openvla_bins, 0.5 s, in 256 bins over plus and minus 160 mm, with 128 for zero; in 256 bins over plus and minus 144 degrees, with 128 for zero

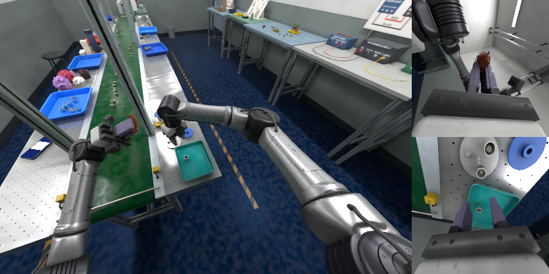R -131 7 632, 0 65 76, 66 -58 48, 38. L -228 -33 421, 87 -47 -14, -31 -30 -90, 8. Base. Head -38 50. Camera 592, 0 -64 -77

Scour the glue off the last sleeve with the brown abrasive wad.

158 174 117 128 128 128 102 128 128 128 128 128 128 1 128 128 128 128 128
